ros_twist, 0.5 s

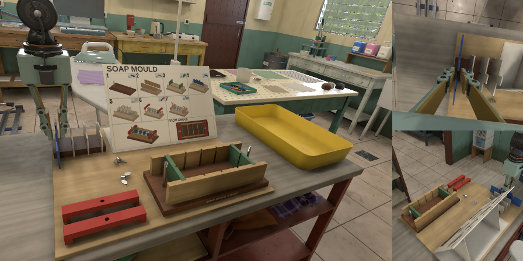R 529 -1 86, 0 0 -100, 100 1 0, 20. Camera 562 -785 484, 46 77 -45, 88 -46 13

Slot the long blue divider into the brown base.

twist: {linear: {x: 0.000, y: 0.001, z: 0.000}, angular: {x: 0.00, y: 0.00, z: 0.00}}
gripper: {position: 0.000}
